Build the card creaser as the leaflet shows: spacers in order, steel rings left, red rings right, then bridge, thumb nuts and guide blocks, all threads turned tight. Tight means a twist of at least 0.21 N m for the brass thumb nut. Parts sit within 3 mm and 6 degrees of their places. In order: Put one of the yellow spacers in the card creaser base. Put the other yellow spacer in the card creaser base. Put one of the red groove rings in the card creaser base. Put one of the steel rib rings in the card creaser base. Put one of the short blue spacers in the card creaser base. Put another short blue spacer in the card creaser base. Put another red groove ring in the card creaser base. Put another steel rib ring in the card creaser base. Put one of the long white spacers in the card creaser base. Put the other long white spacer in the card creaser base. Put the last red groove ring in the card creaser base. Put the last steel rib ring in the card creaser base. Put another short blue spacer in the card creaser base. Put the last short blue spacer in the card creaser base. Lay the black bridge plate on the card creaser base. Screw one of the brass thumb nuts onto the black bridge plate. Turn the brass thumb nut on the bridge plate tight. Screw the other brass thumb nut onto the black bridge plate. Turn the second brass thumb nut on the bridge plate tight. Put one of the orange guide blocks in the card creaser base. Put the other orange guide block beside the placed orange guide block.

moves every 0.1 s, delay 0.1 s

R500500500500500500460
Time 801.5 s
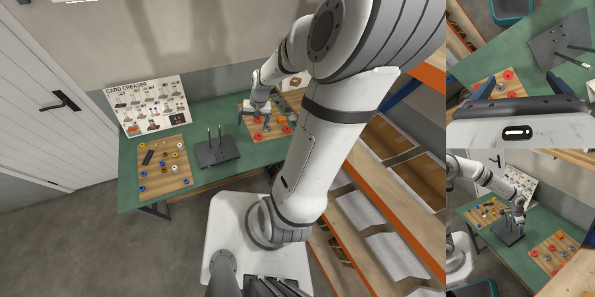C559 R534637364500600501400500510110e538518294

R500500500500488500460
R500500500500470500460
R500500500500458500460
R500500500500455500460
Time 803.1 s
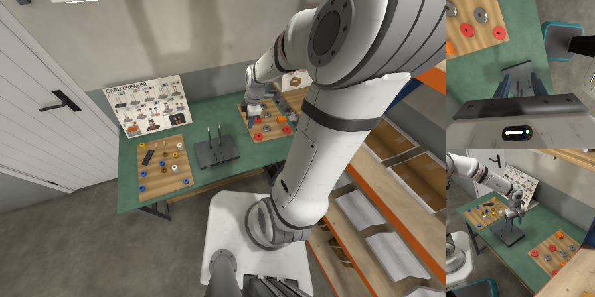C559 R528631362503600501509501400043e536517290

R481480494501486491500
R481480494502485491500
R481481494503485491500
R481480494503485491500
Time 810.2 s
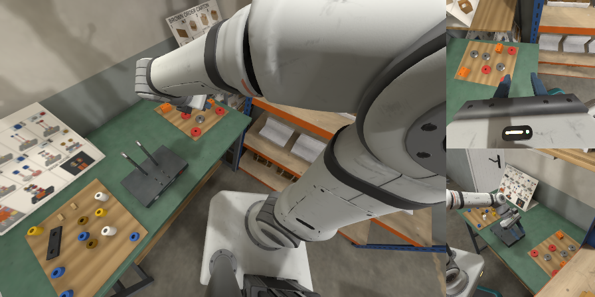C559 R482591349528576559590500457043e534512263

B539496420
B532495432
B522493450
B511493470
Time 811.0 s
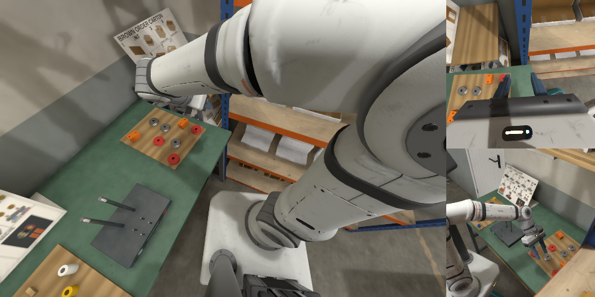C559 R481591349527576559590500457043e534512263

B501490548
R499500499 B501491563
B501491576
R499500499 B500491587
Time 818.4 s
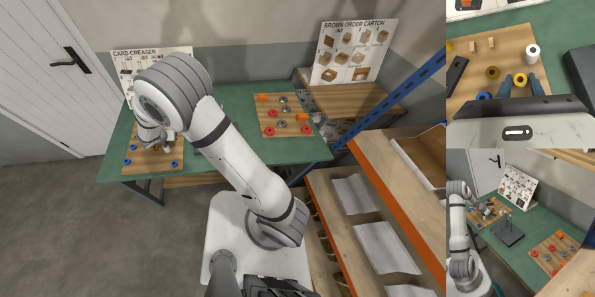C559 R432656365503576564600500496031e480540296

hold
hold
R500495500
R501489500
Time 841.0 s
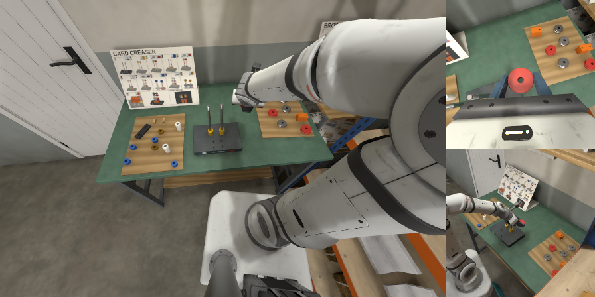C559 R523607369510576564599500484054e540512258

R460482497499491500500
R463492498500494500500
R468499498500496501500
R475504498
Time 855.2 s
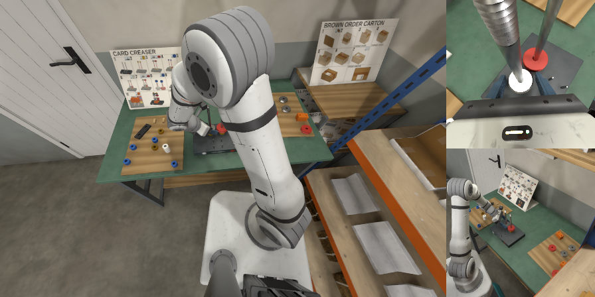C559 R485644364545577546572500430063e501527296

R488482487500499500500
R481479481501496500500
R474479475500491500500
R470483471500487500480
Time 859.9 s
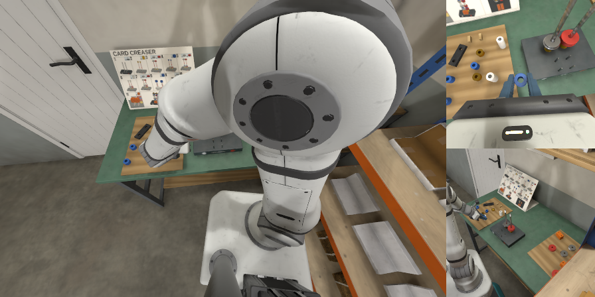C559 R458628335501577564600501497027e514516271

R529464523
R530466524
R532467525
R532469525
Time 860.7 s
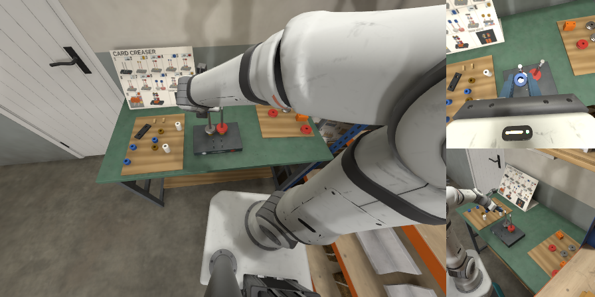C559 R485601357502577564600500496026e539512260

R523501518
R518503514
R513504510
R509504507
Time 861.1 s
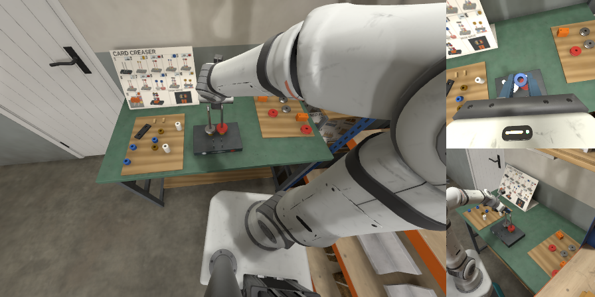C559 R495601364502577564600500497026e540512259

R506503504
hold
hold
R500500500
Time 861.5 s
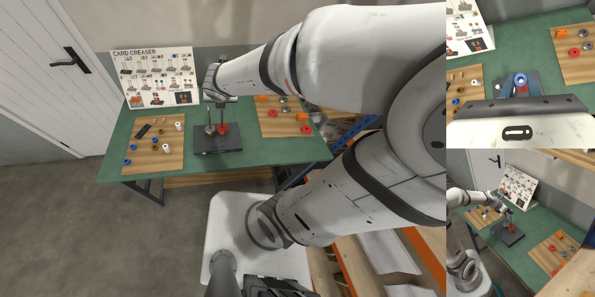C559 R498602366502577564600500497026e539512260

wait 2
R500501500
R500503500
R500505500
R500507500
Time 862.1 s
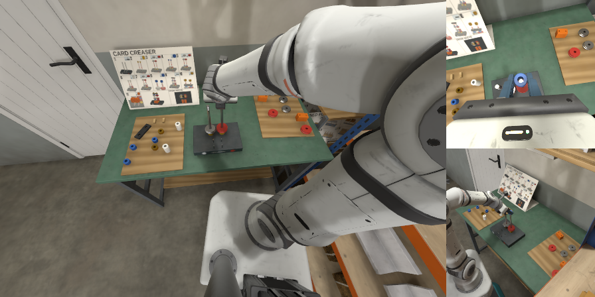C559 R498603366502577564600500496026e539512260

R500511500
R500516500
R500525500
R500534500
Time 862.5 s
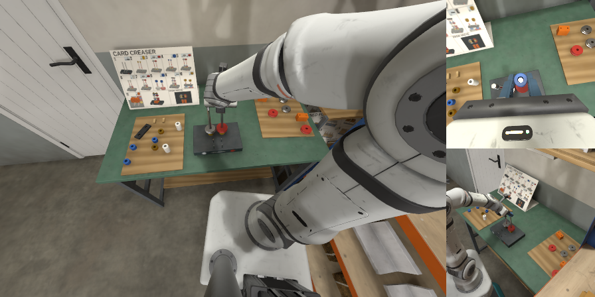C559 R498611367502577564600500496026e536512265

R500539501
R500541500
R500540500
R500536500
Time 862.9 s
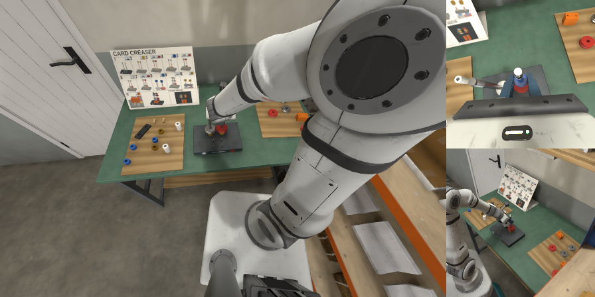C559 R498626367502577564600500496026e531513274

R500529500
R500522500
R500514500
R500508500
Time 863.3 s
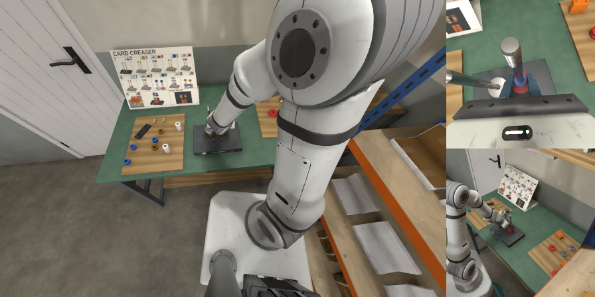C559 R498638367502577564600500496026e524516284

R500503500
R500501500
hold
hold
R500500500500500500510
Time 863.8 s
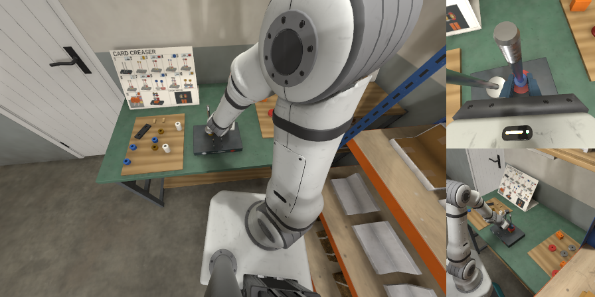C559 R498640367502577564600500496026e523517286

hold
hold
hold
R500499499
R500496497
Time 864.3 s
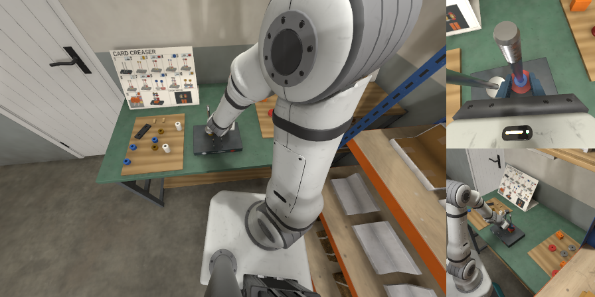C559 R498640367502577564600500496036e523517286

R499491493
R498484486
R495479480
R487479477500501500500
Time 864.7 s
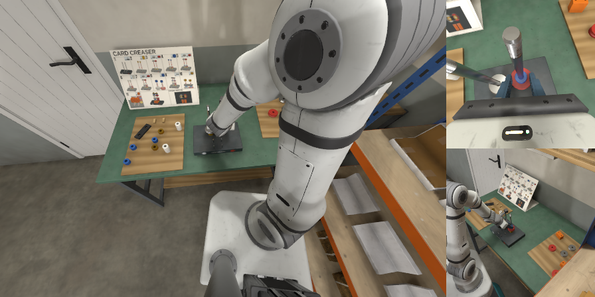C559 R497635362502577564600500496036e527514277

R477482477500502500507
R466489479500504500500
R458496481500505500500
R452504488500506499500
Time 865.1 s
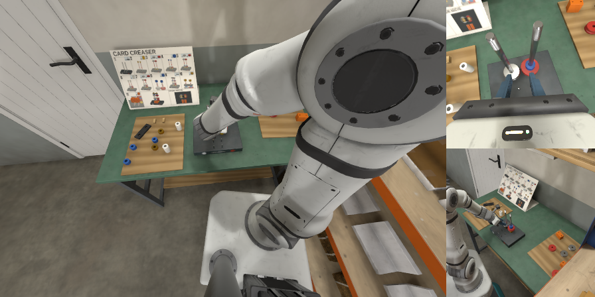C559 R488628354504576564600500493038e527513272

R449509495500506500500
R449513500499505500500
R451514502500505500500
R451515505500506501500
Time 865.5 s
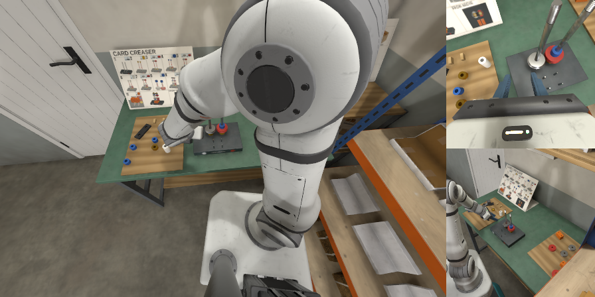C559 R466632350510577563599499484043e511518278

R451515507500506501500
R452516508500505500500
R452517508500505500500
R452517509500506501500
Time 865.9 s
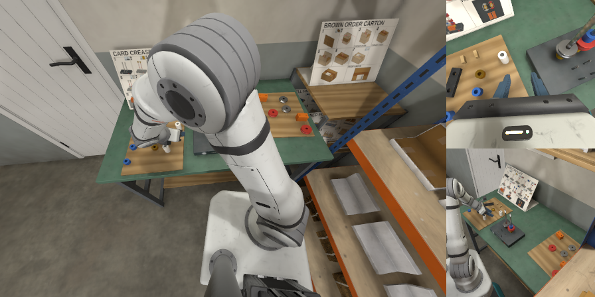C559 R445638353516577562597499475043e492527285

R453517509500505501500
R456517507500504500500
R460516505501503500500
R467514503
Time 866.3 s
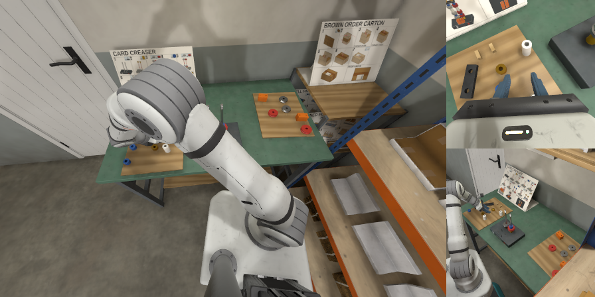C559 R425646356521577560594499467043e476541290

R475511502500500501500
R484507501
R490505500
hold
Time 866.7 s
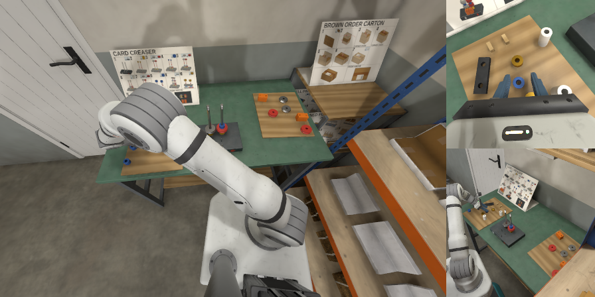C559 R413651357522577560594500466043e468550291

hold
R500499500
hold
hold
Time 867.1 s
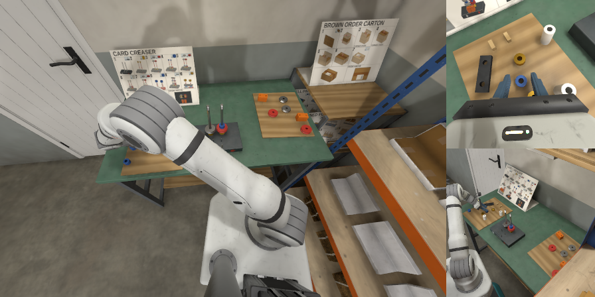C559 R412651357522577560594500466043e467551291

hold
R501503501
R501507501
R501510501
R500511501
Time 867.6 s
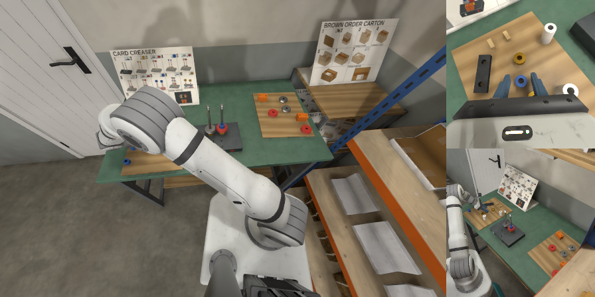C559 R412654358522577560594500466043e466552292

R500509500
R500505500500500500460
R500502500500500500460
R500501500500500500460
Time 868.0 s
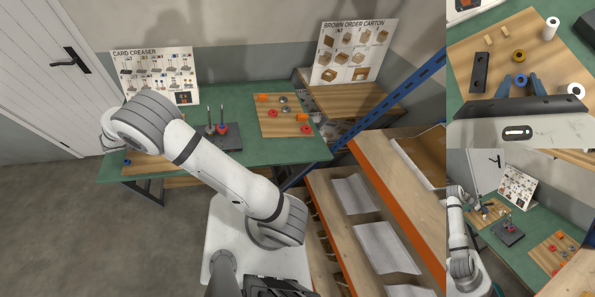C559 R412657358522577560594500466036e465554292

R500501500
hold
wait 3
R500496500
R501490500
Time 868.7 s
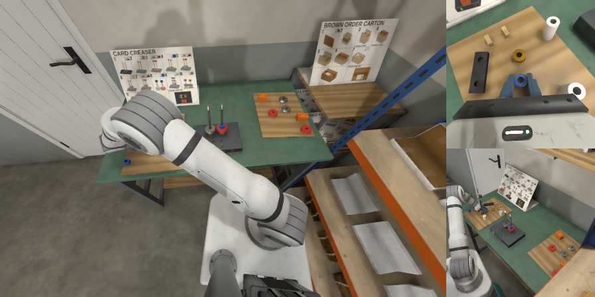C559 R412657358522577560594500466027e465554293

R505480501
R511472501500501500500
R520465502500504500500
R528461502500506500500
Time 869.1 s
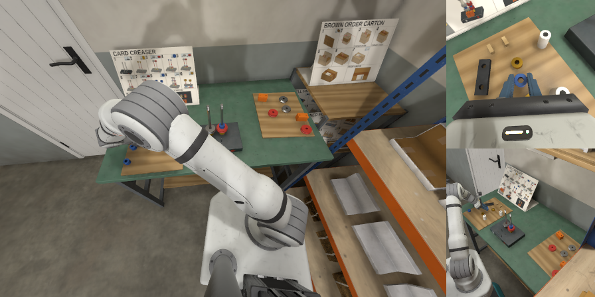C559 R415647358522577560594500465027e469549291

R534461503500507499500
R536462503500508499500
R537463504500509500500
R538463504500508500500
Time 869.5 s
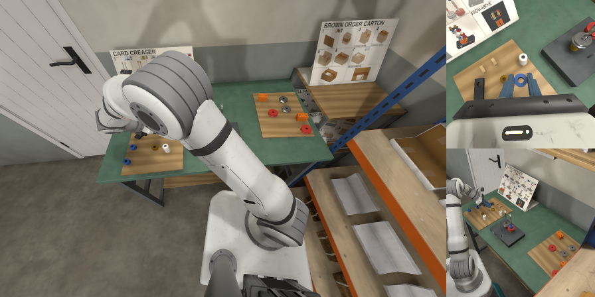C559 R430630359529577557589500455027e481537289

R540464504500508499500
R540465503500509499500
R540466504500509500500
R541466504500509500500
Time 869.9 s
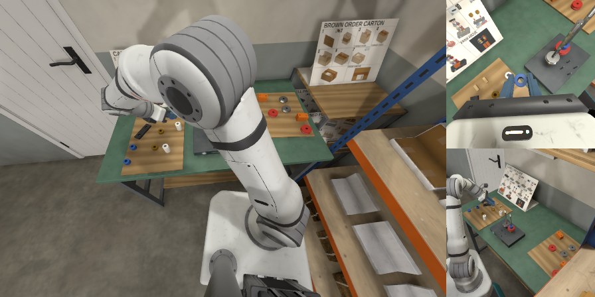C559 R450613361536577553582500443027e498525286

R542469504500508499500
R542473504500508499500
R541480503500507500500
R538487503500506500500
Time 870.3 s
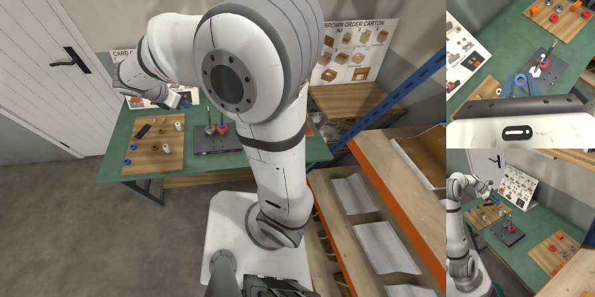C559 R468601363542577548575500434027e510519282

R534495503500504499500
R529501503500503499500
R523503503
R517504502
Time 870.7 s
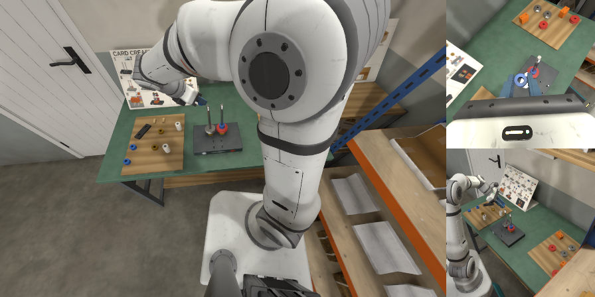C559 R480601364545577546572500430027e515517281

R512504501
R507502500
R503501500
hold
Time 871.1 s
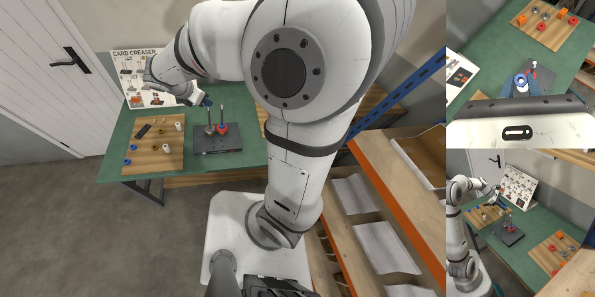C559 R485602364545577546572500431027e518516280

hold
hold
R500501500
R500503500
R500504500
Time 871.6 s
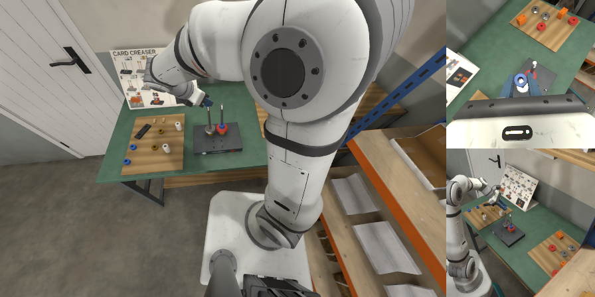C559 R485603365545577546572500430027e518516280

R500506500
R500511500
R500517500
R500526500
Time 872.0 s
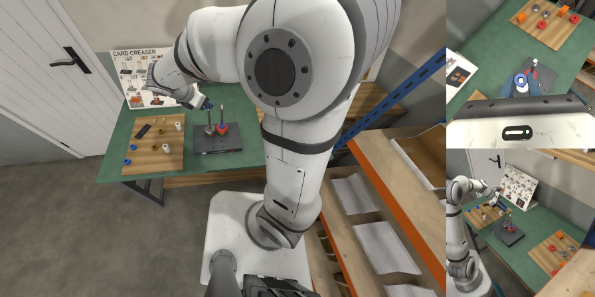C559 R485607365545577546572500430027e517517281

R500534499
R500539500
R500541500
R500539500
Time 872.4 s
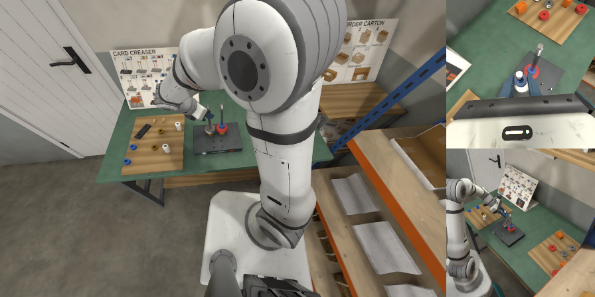C559 R485622365545576546572500430027e512519286

R500535499
R500529499
R500522500
R500515500
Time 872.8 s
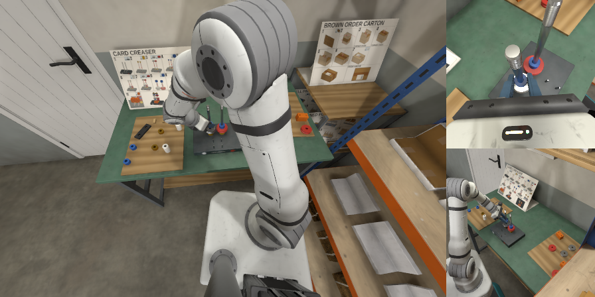C559 R485637364545576546572500430027e504525293

R500509500
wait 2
R501501500
hold
R501501500500500500510
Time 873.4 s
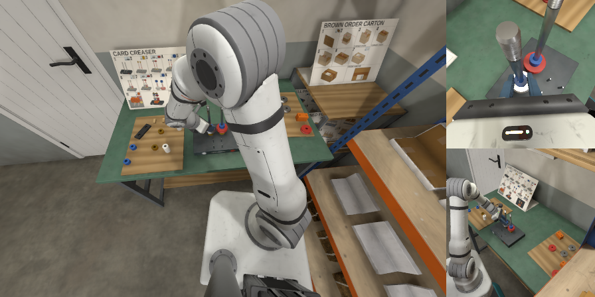C559 R485640365545577546572500430027e503526295

R501501500500500500509
hold
hold
R500499500
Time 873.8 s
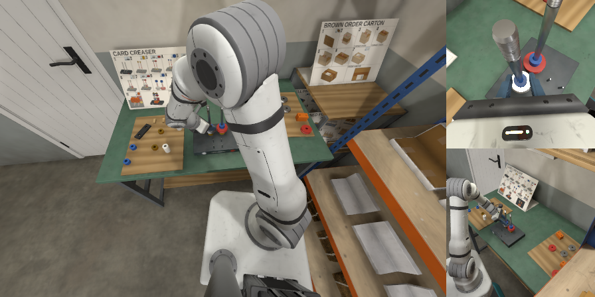C559 R485640364545577546572500430036e503526294

R499494499
R499489499
R498479498
R497470497
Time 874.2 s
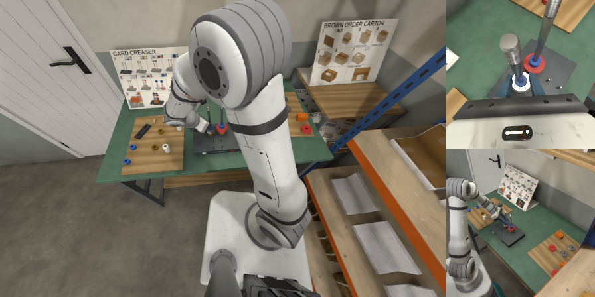C559 R484635364545577546572500430036e505524292

R496459497
R497452498500499500534
R498449501
R500450505
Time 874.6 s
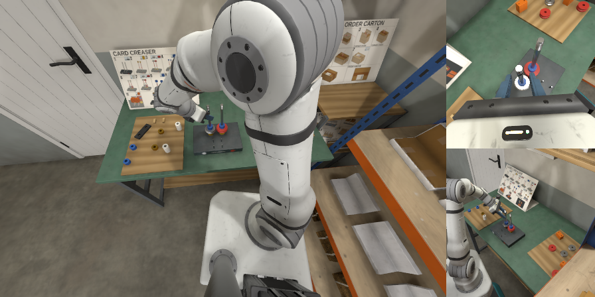C559 R483618363544577547573500431042e511520286

R502456510500499500500
R505463514
R510475517
R515487519500499499500
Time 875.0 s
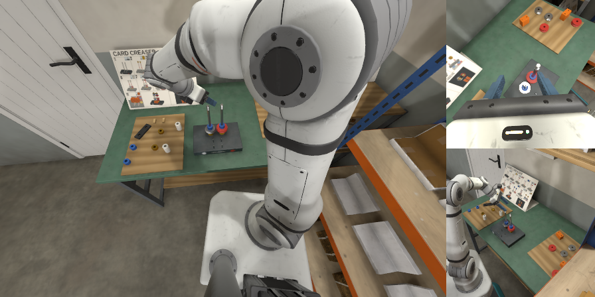C559 R485600368543577547573500432070e518516281

R524499520
R533508521500499500500
R540516521
R542521520500499500500
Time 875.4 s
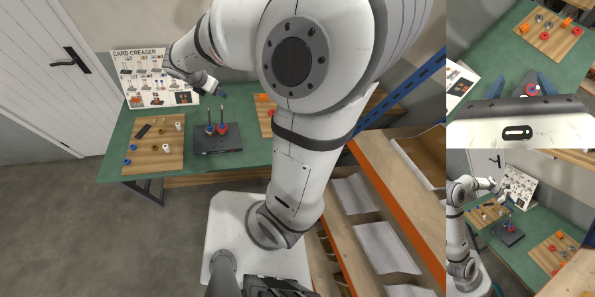C559 R497601377543577547574500433070e521516282

R542524518500498500500
R542526517
R542527516501499500500
R541528515501499500500
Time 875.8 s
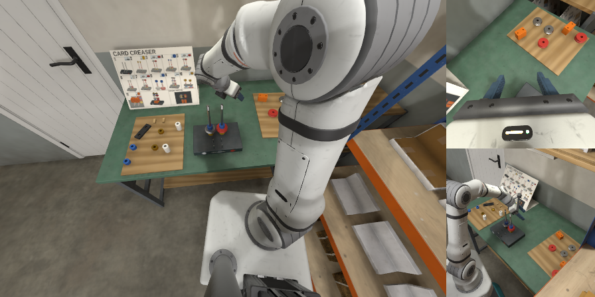C559 R517613386542577548576500435070e526517288

R541529514500498500500
R541529514
R541529515500499500500
R541529514
